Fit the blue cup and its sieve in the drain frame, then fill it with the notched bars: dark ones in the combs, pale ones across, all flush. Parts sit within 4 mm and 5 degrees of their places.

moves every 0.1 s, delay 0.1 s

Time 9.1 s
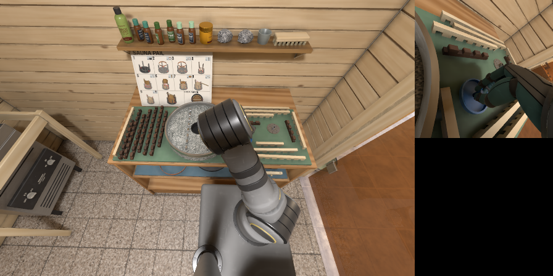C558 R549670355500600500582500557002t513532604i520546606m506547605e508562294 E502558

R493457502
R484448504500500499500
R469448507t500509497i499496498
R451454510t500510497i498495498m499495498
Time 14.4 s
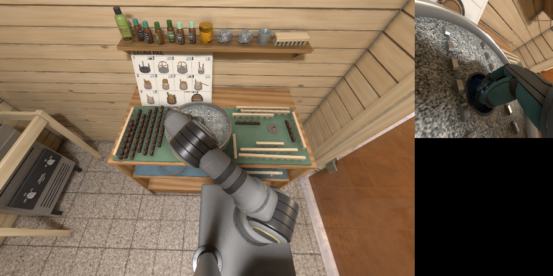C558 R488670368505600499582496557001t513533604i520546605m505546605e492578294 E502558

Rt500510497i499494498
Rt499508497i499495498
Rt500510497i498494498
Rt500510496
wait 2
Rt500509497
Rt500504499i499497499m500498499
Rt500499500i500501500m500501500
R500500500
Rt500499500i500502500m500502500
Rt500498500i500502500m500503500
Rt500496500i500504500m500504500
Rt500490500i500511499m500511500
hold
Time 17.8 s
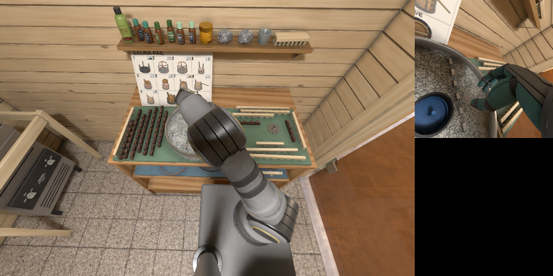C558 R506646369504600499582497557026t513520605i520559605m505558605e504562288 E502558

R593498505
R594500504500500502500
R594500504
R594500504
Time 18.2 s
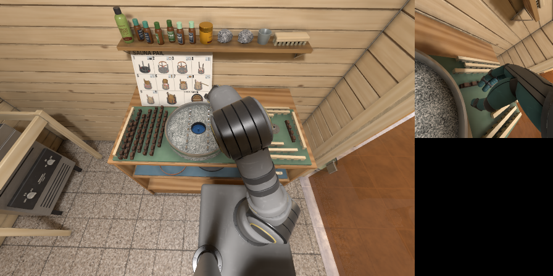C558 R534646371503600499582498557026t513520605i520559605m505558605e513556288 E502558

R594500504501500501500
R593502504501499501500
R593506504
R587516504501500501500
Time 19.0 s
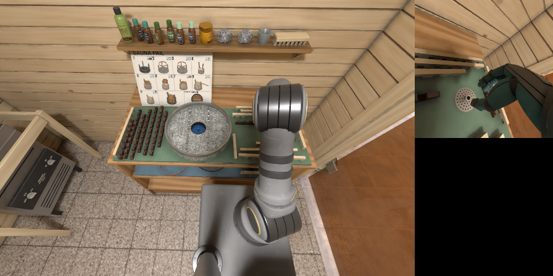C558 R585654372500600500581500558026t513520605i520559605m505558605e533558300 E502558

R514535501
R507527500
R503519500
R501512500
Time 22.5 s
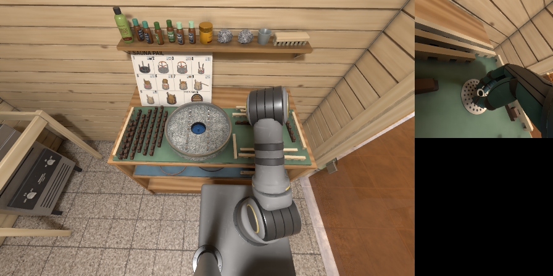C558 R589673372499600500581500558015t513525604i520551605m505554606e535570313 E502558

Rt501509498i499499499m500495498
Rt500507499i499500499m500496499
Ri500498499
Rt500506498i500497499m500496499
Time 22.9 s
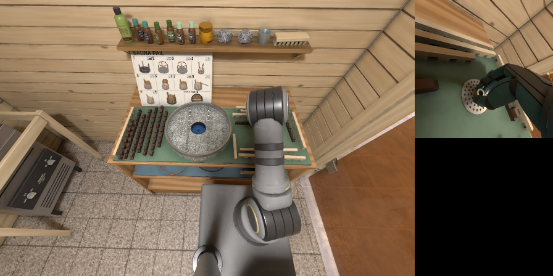C558 R589673372499600500581500558012t513527604i520551605m505552605e535570313 E502558

Rt500507498i500496499
hold
Rt500508498m500495498
hold
R501499500
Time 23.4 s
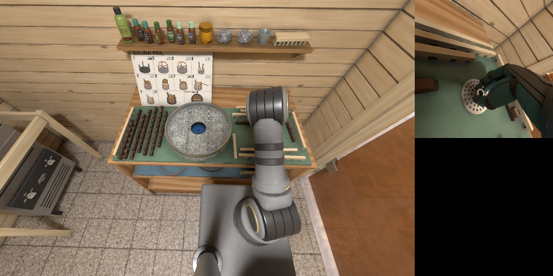C558 R589673372500600500581500558011t513527604i520551605m506552605e535570313 E502558

R501496500
R501492500
R500482500
R498470500
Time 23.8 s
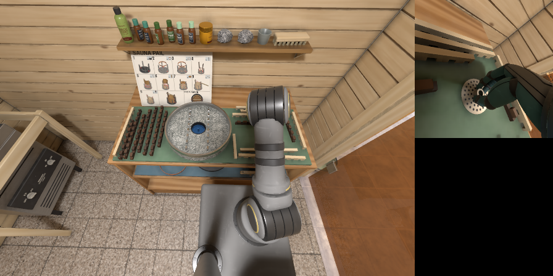C558 R590672372500600500581500558011t513527604i520551605m506552605e535570313 E502558

R488459500
R471453499
R451456498
R432466496t501510497i499496499m499494498
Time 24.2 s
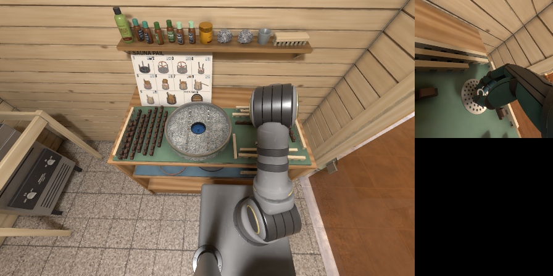C558 R585660372500600500581500558011t513527604i520551605m506552605e534563307 E502558

R419478496t501511497
R411488495i499495498m499494497
R408494495e462498476
R407498495
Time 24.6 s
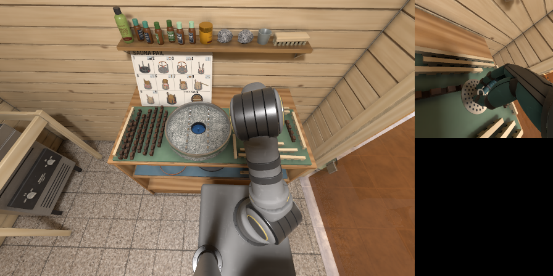C558 R561653372500600500581500558011t513528604i520550605m505551605e522558297 E502558

R408499495t500511496i499496499
R408500495
R408499495
R408499495
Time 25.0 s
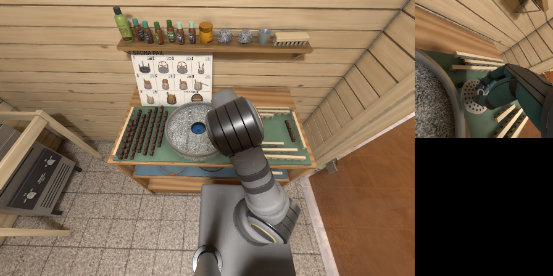C558 R533653371500600500581500558010t513528604i520551605m505551605e511558291 E502558

R408499495
R410500495
R419504495
R432511496
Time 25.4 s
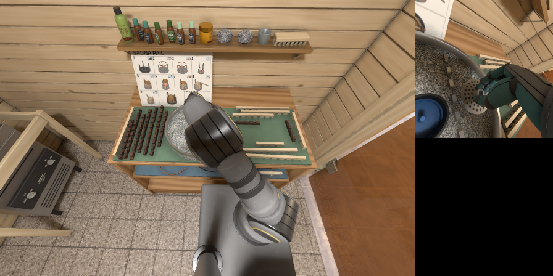C558 R505653370500600500581500558010t513528604i520551605m505551605e502563288 E502558

R452518497
R470523498
R486522499
R495518500
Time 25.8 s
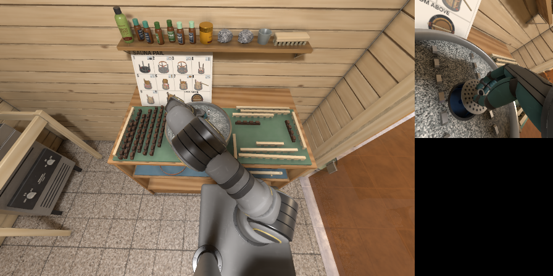C558 R490658369500600500581500558010t513528604i520551605m505551605e496570289 E502558

R499512500
hold
hold
hold
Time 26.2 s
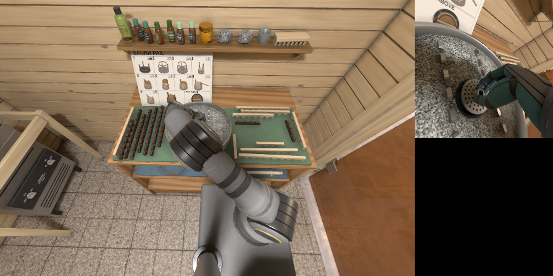C558 R488662369500600500581500558010t513528604i520551605m505551605e494572290 E502558

hold
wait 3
R502499501t499510497
hold
hold
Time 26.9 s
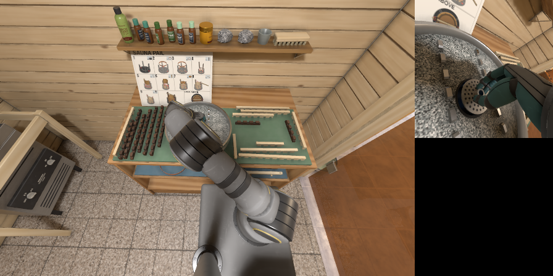C558 R489662369500600500581500558010t513528604i520551605m505551605e494572290 E502558

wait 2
R500500500
R500500500500500499500
R500501500
R500502500500500498500
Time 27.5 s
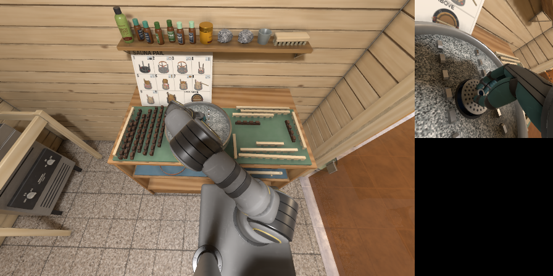C558 R489662369500600500581500558011t512528604i520550605m505551605e494573290 E502558

R500504500
R500505500
R500506500
R501506500
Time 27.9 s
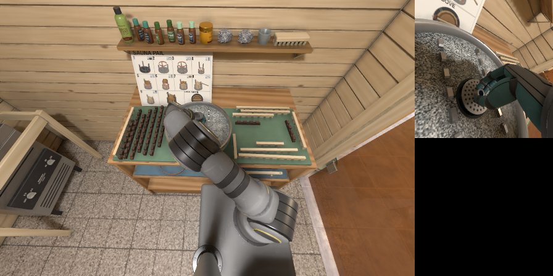C558 R489663369502600500581499558011t512528604i520550605m505551605e493574290 E502558

R501506500
R501506500
R501506500
R501506500
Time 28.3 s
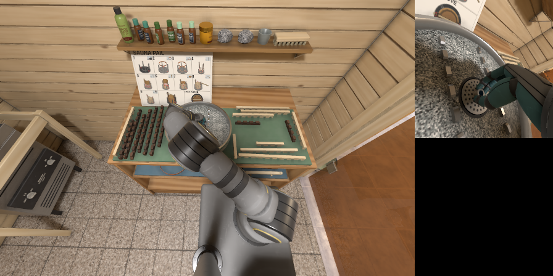C558 R489665369502600500581499558011t512528604i520550605m505551605e492575290 E502558

R501507500
R501507500
R500507500
R500506500
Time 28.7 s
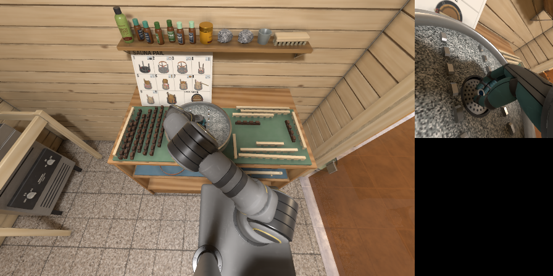C558 R489667369502600500581499558011t512528604i520550605m505551605e492576291 E502558

R501505500
R501503500
hold
hold
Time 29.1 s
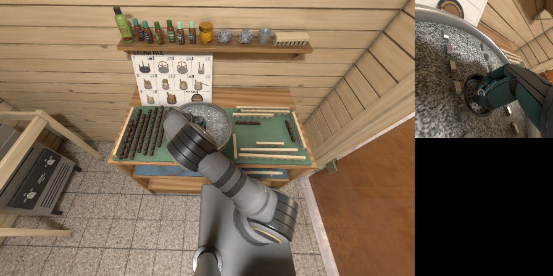C558 R488669369502600500581499558011t512528604i520550605m505551605e491577291 E502558

Rt500508498i499496499m500495499
Rt500503500i500499500m500498500
Rt500499500i500501500m500501500
Rt500499500i500501500
Rt500498500i500502500m500502500
Rt500498500i500503500m500503500
Rt500496500i500504500m500504500
Ri500503500m500502500
Rt500496500
hold
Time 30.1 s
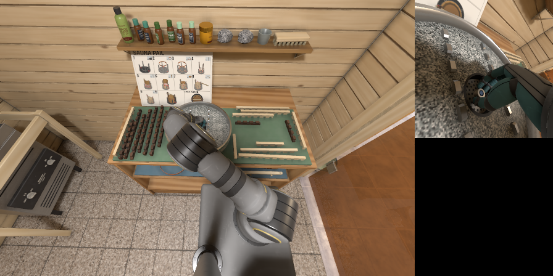C558 R488669369502600500581499558020t512524604i520556605m505556605e491577291 E502558

Rt500497500
hold
R501499501
R501497501t500499500
R501495501
R501491500t501501500
R501486500i500501500m500501500
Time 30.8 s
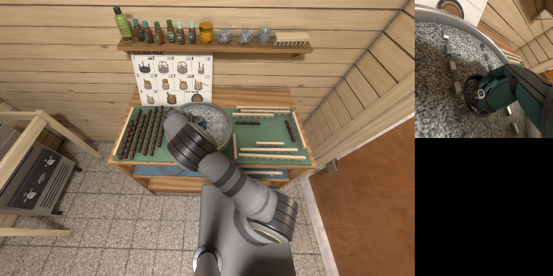C558 R488669369502600500581499558023t512521604i520556605m505556605e491577291 E502558

R502475500501501500500m501501500
R505464500501502500500
R517457501500503500500
R532457501500505500500
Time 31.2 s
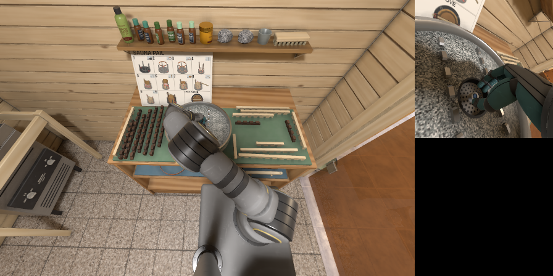C558 R489663369502600501582498557022t513522604i520557605m505557605e493573290 E502558

R554468502500507500500
R571481502500509499500
R584492503500511499500
R589498503500512499500
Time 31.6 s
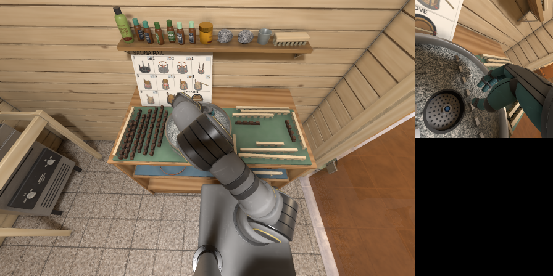C558 R501652369502600501585498552023t513522604i520557605m506557605e499565288 E502558

R590500503500513499500
R591500503500513498500
R591500503501514498500
R591499502501514498500
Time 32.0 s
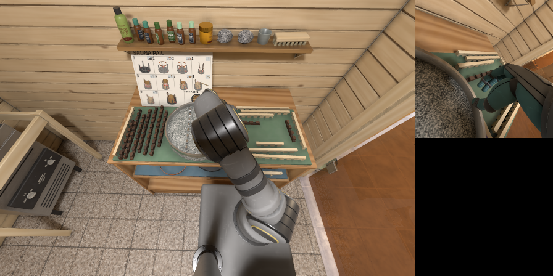C558 R528651370503600501591497541023t513522604i520557605m506557605e506562291 E502558

R591499502501514499500
R591499502500514499500
R591500503500514499500
R590500503500514498500
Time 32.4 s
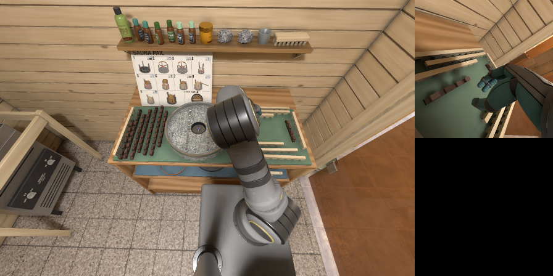C558 R556651370504600501596496527023t513522604i520557605m506557605e513562297 E502558

R591501503501513498500
R590502503501512498500
R587507502501511499500
R581514502500510499500
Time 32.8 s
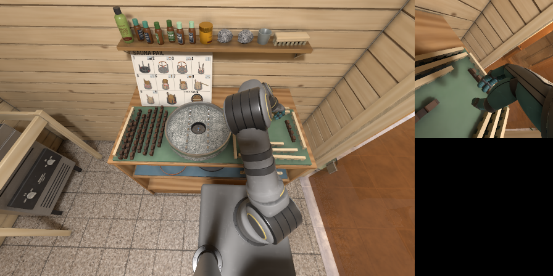C558 R583651371506600500599494513023t513522604i520557605m506557605e522565306 E502558

R567522501500508499500
R552528501
R534530501501503499500
R520528501501502499500
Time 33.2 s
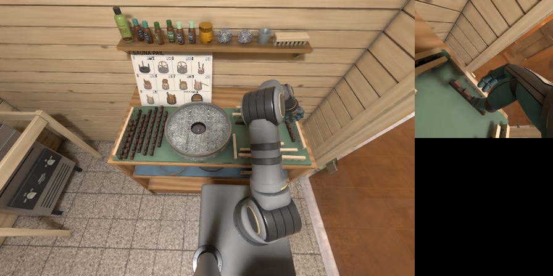C558 R606657371506600499600494504023t513522604i520557605m506557605e533573315 E502558

R510522501
R504516500
hold
hold
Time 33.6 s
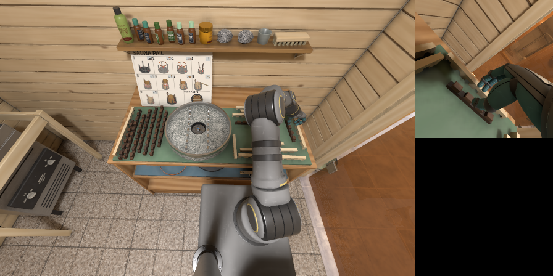C558 R611664371507600500600493502023t513522604i520557605m506557605e536578318 E502558

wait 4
R500500500
hold
hold
R499505501t500501500m500499500
R499509502500500501500t501506499i500498499m500497499
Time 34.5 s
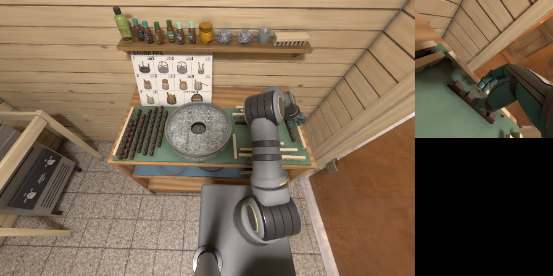C558 R611666371507600500600493502023t513522604i520557605m506557605e536579319 E502558

R499513502t500501500i500499500m500499500
R500514501t500505499i500498500m500498499
R500513500t500498501i500500501m500500501
R500511500t500501500m500499500
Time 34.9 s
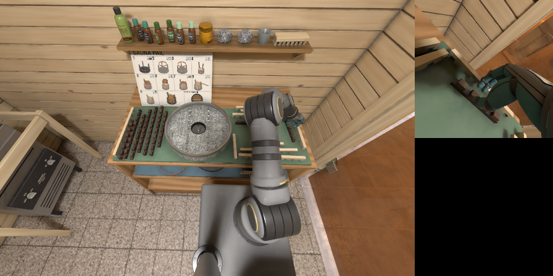C558 R610669372507600500600493502018t513525604i520555605m506555605e537581320 E502558

Rt500498501m500501501
hold
hold
Rt500499500
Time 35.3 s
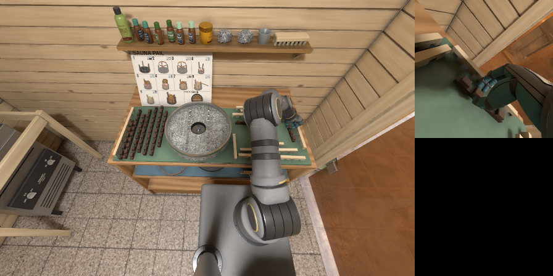C558 R610671372507600500600493502019t513524604i520556606m506555605e537583320 E502558

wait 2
Rt500505500i500494500m500494500
hold
Rt500505500i500494500m500494500
Rt500505500i500493500m500494500
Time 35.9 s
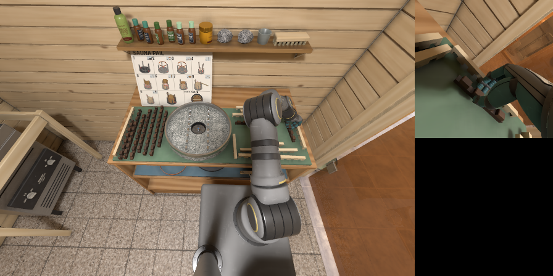C558 R610671372507600500600493502012t513527605i520551606m506551606e537583320 E502558

Rt500503499i500497499m500498499
Rt501509497i499495498m499496497
Rt502516494i498494497m499493496
Rt502518493i498493497
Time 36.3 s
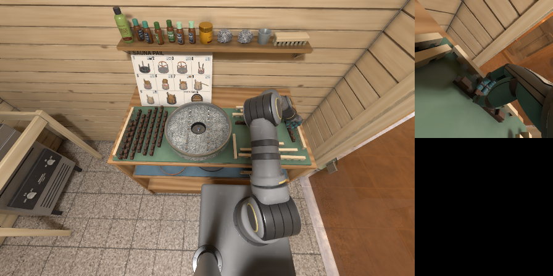C558 R610671372507600500600493502009t513527605i520549606m505549605e537583320 E502558

Rt502517494i498491497m500492497
hold
Rt501515495m499491496
hold
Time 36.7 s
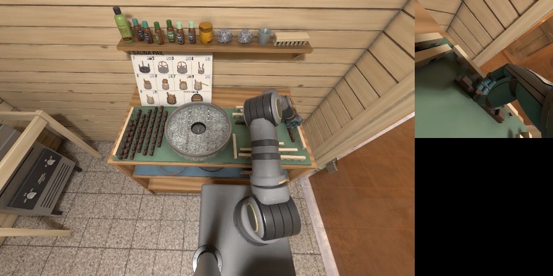C558 R610672372507600500600493502008t513529604i520549606m506549606e537583320 E502558

hold
hold
R500497500
R500493500
R500483500
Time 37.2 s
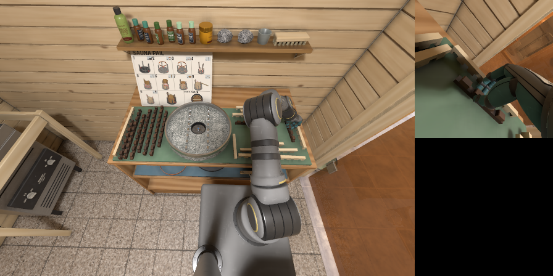C558 R610671372507600500600493502008t513528604i520549606m505549605e537583320 E502558

R499470500500499501500
R488460501500496503500
R471455502499491506500
R451460502499486510500
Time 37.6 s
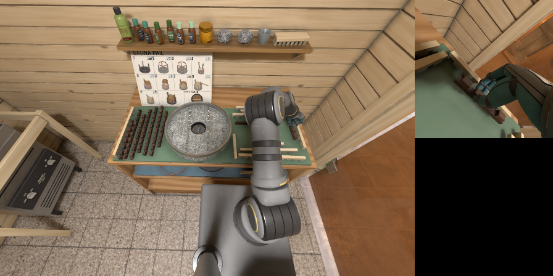C558 R610664372506600500600494503008t513528604i520549606m505549605e536578318 E502558

R433470501497480514500
R422482499496475516500
R416490496494471517500
R413496493494469516500
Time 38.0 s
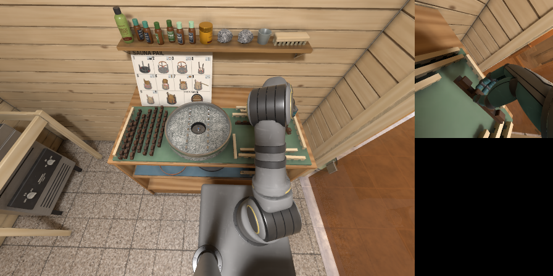C558 R592654373494600498598506521008t513528604i520549606m505549605e534565309 E502558

R411498489493467515500
R411499486493466512500
R411499482494465508500
R411499478497465504500
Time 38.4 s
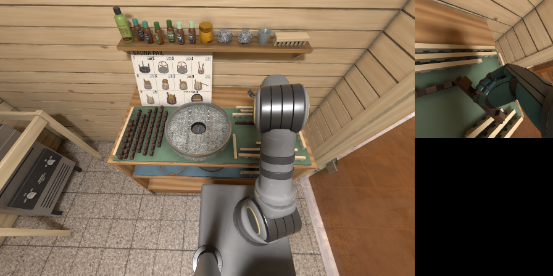C558 R565653370481597488583523550008t513528604i520549606m505549605e533557299 E502558

R412500475500465500500
R413500470503466497500
R414500467507467496500
R415499464510468495500
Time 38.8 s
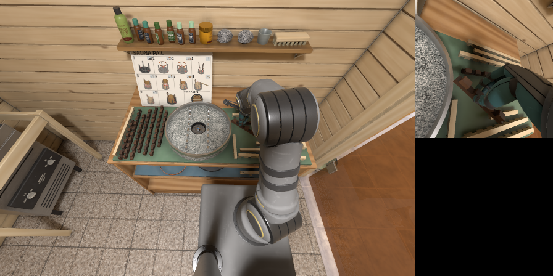C558 R538653363486597480559524577008t513528604i520549606m505549605e529552290 E502558

R416499461512470495500
R418500458513472495500
R422500457514474496500e489495471
R428501458513477497500
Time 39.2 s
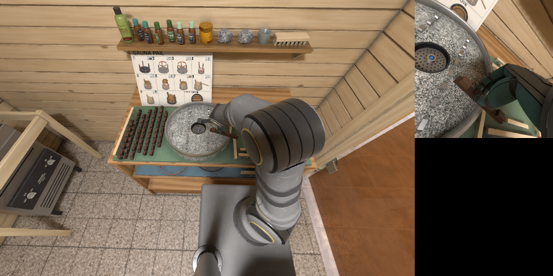C558 R513653353498599489533511594008t513528604i520549606m505549605e524548279 E502558

R436501461512481499500
R446502466510485500500
R456503471508489500500
R468505479505492500500
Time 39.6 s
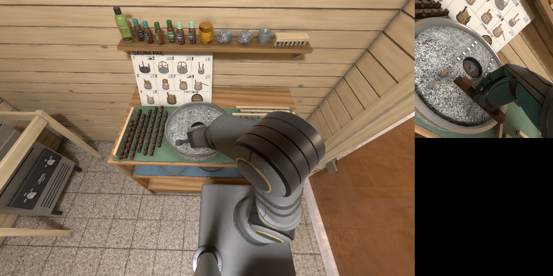C558 R492653341502600502511498599008t513528604i520549606m505549605e521548272 E502558

R480506486
R490505493
R496503497t501516494m500493496
hold
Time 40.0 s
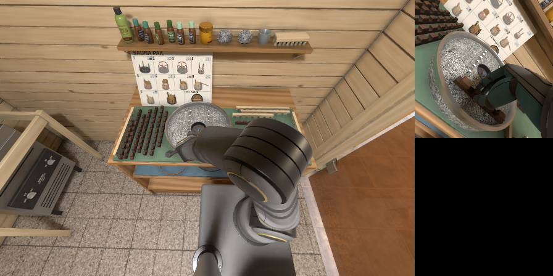C558 R483655336502600507504493600008t513528604i520549606m505549605e517548270 E502558

hold
hold
hold
hold
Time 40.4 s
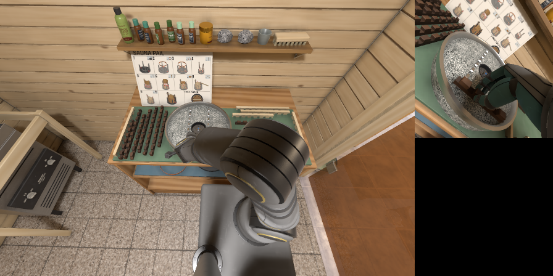C558 R483655335502600506504493600008t512528604i520549606m505549605e517549270 E502558

hold
R502500501
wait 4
R502500500500501502500
R502502500499501504500
R502504499
R502507500
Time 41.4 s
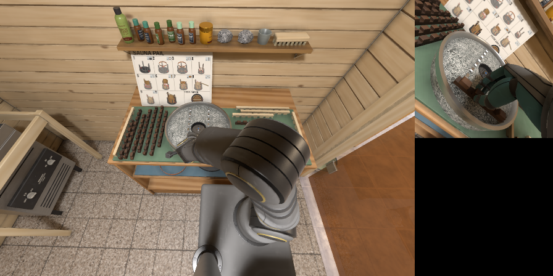C558 R483656335500600506505494600008t512528604i520549606m505549605e517548270 E502558

R501509500
R501511500
R500511500
R500510500
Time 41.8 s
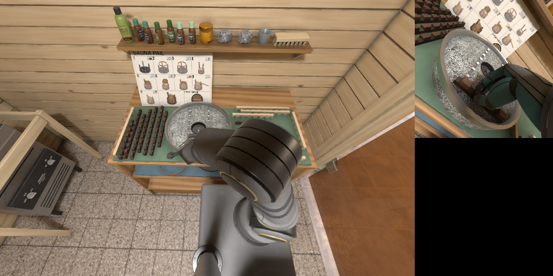C558 R483658335499600506505494600008t512528604i520549606m505549605e515549271 E502558

R501509501
R501508501
R501508501
R501506501
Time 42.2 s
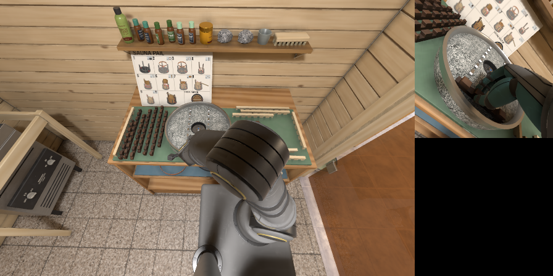C558 R483661335499600506505494600008t512528604i520549606m505549605e512551272 E502558

R501504500i498490496m500493497
hold
hold
hold
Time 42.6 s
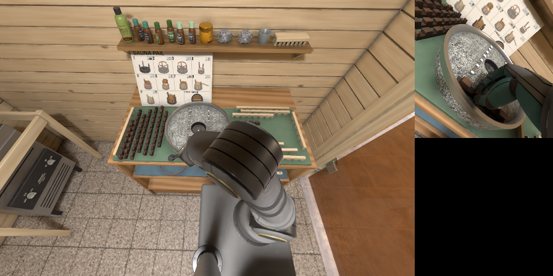C558 R483663335499600506505494600008t512528604i520548606m506549605e511552272 E502558

hold
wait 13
Rt502515495i499492497m499494498
Rt501507498i499496499m500497499
Rt500499500i499500500m500500499
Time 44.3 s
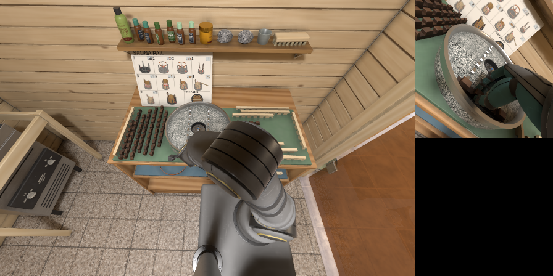C558 R483663335499600506505494600008t512528604i520548606m506549605e511552272 E502558

Ri500501500m500501500
Rt500498500i500502500m500502500
Rt500498500i500502500m500502500
Rt500496500i500504500m500504500
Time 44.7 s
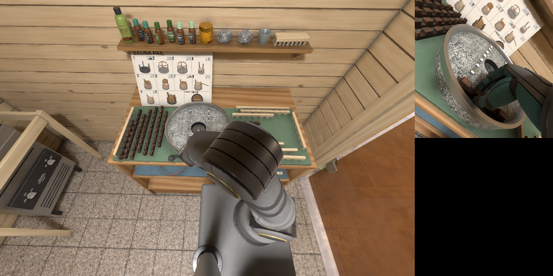C558 R483663335499600506505494600012t512526604i520550606m506551605e511552272 E502558

Ri500504500
Rt500499500i500504500m500503500
hold
Rt501499500
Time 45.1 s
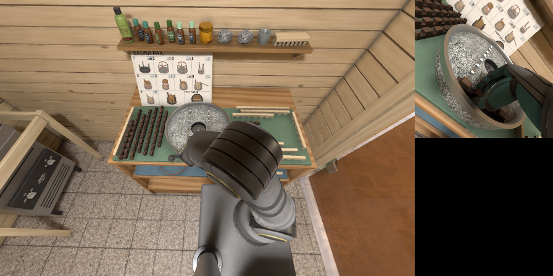C558 R483663335499600506505494600018t512524604i520554606m506555605e511552272 E502558

hold
R501499501
R501498501
R501496501t500498500
R501492500t500499500
R500489500
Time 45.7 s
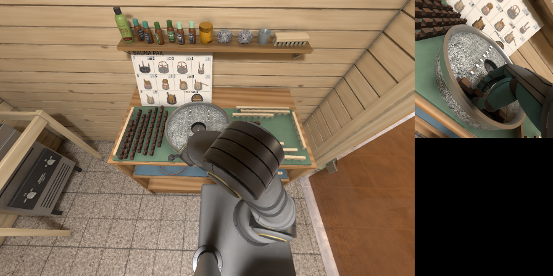C558 R483662335498600506505494600020t513523604i520556606m506555605e511551272 E502558

R492484506498495500500
R480481514495487500500
R468482523492477499500
R460486529490468498500
